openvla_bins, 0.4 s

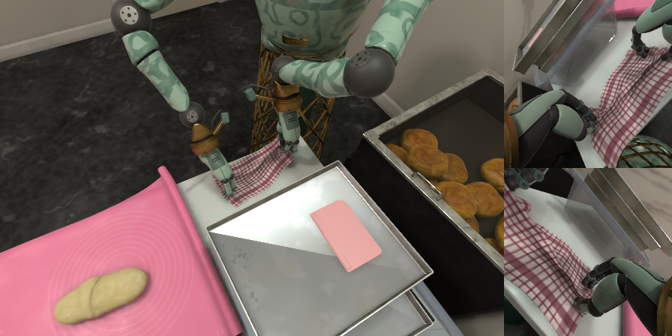R -67 42 733, 2 55 84, 52 71 -48, 25, tips 12 22 103, 18 58 105, 4 61 104. L 82 -62 744, -8 34 94, -40 -87 28, 0, tips 13 -36 103, 18 -47 105, 3 -46 104. Camera 1355, -1 -53 -85

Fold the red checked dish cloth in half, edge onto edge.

128 128 128 128 128 128 15 128 130 128 128 125 128 128 124 128 128 129 128 128 128 128 0 128 128 128 128 128 128 128 128 128
